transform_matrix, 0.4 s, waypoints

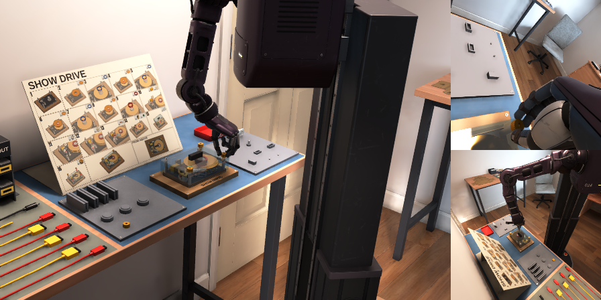R 59 -429 75, -1 0 -100, -99 13 1, 10, tips 12 26 104, 20 49 105, 6 47 105, -8 34 52, -18 33 47. Base. Camera 321 1025 754, -16 -90 -41, -99 15 6
matrix: -0.133 -0.991 -0.006 0.059 -0.991 0.133 0.001 -0.429 -0.001 0.006 -1.000 0.075; gripper: 0.010; thumb: 0.012 0.026 0.104; index: 0.020 0.049 0.105; middle: 0.006 0.047 0.105; ring: -0.008 0.034 0.052; little: -0.018 0.033 0.047
base: 0.000 0.000 0.000

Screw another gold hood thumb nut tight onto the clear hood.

matrix: -0.910 -0.415 -0.003 0.058 -0.415 0.910 0.006 -0.429 0.000 0.007 -1.000 0.075; gripper: 0.000; thumb: 0.014 0.034 0.102; index: 0.019 0.045 0.105; middle: 0.005 0.045 0.105; ring: -0.008 0.035 0.049; little: -0.017 0.034 0.045
